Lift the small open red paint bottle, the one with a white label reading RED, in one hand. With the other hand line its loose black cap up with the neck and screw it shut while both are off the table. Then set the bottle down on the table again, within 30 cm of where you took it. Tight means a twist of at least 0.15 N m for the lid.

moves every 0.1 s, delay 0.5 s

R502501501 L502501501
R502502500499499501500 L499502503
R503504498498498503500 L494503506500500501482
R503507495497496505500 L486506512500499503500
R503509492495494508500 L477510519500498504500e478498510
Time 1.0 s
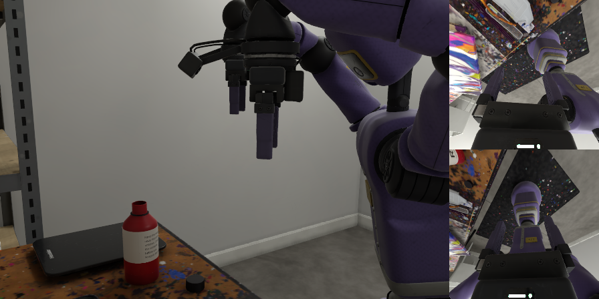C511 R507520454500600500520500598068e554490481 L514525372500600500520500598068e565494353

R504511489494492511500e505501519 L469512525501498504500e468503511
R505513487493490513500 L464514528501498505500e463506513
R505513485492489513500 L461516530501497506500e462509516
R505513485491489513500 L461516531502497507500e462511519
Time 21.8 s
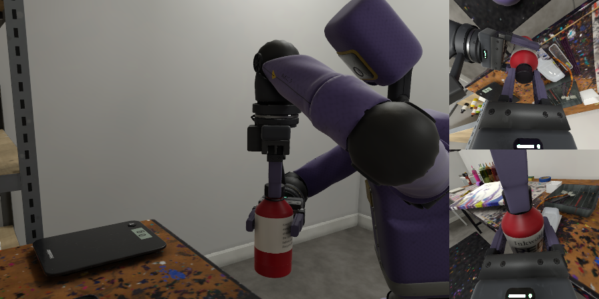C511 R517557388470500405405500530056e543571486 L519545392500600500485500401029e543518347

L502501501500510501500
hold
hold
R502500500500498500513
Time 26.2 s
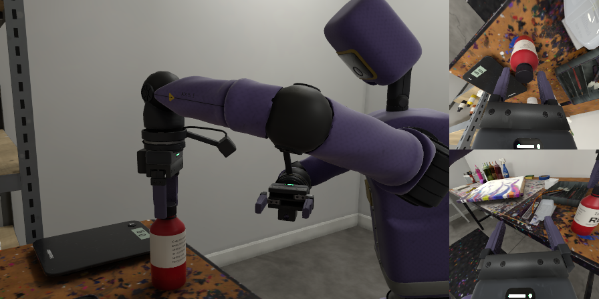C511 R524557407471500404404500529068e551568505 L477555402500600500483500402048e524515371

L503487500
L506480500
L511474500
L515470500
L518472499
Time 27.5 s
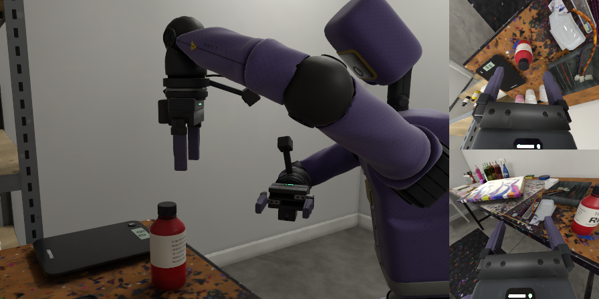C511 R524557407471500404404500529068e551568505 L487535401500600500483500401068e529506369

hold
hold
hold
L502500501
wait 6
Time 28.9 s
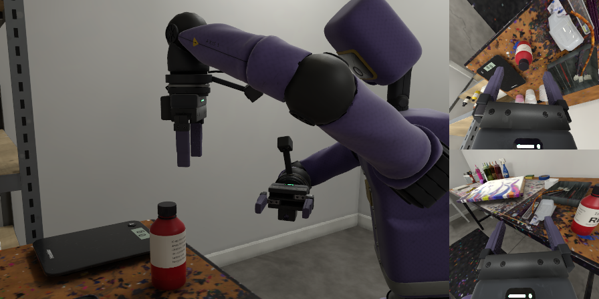C511 R524557407471500404404500529068e551568505 L487534401501600500483500401068e530506369

hold
hold
hold
hold
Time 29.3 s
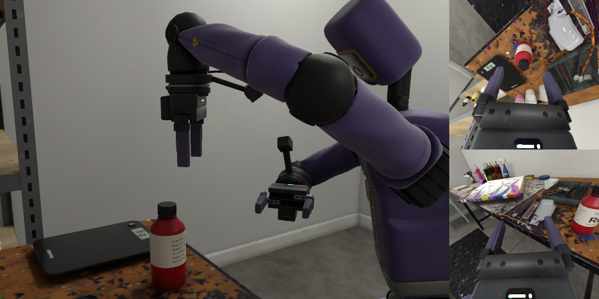C511 R524557407471500404404500529068e551568505 L487534401501600500483500401068e530506369

done
